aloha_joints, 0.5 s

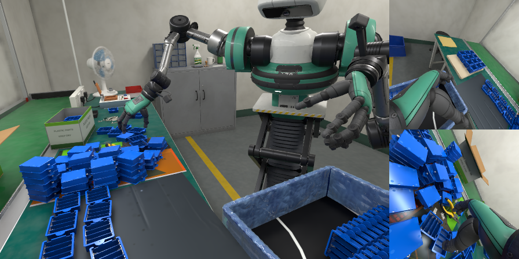R joints 22 114 -42 123 -137 52 -105, 396 -533 851, -13 -31 -94, 89 -46 3, 78, tips 15 1 124, 24 93 126, 6 93 125, -10 40 66, -22 39 59. L joints 35 19 -9 124 28 -88 86, 563 116 1012, 35 -77 -54, -82 -53 23, 96, tips 15 12 123, 21 -106 124, 4 -106 125, -13 -107 122, -28 -104 102. Torso joints 206. Camera 1082 130 1171, -82 -46 -35, -47 88 -4
[0.618, 0.324, -0.158, 2.165, 0.490, -1.527, 1.495, 1.00, 0.015, 0.012, 0.123, 0.021, -0.106, 0.124, 0.004, -0.106, 0.125, -0.013, -0.107, 0.122, -0.028, -0.104, 0.102, 0.390, 1.993, -0.737, 2.142, -2.398, 0.901, -1.841, 0.81, 0.015, 0.001, 0.124, 0.024, 0.093, 0.126, 0.006, 0.093, 0.125, -0.010, 0.040, 0.066, -0.022, 0.039, 0.059, 0.206]

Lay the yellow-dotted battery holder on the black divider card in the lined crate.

[0.619, 0.323, -0.158, 2.165, 0.490, -1.528, 1.495, 1.00, 0.015, 0.012, 0.123, 0.021, -0.106, 0.124, 0.004, -0.106, 0.125, -0.013, -0.107, 0.122, -0.028, -0.104, 0.102, 0.350, 1.907, -0.770, 2.112, -2.520, 0.911, -1.776, 0.81, 0.015, 0.001, 0.124, 0.024, 0.094, 0.125, 0.006, 0.093, 0.125, -0.010, 0.040, 0.066, -0.021, 0.039, 0.059, 0.206]
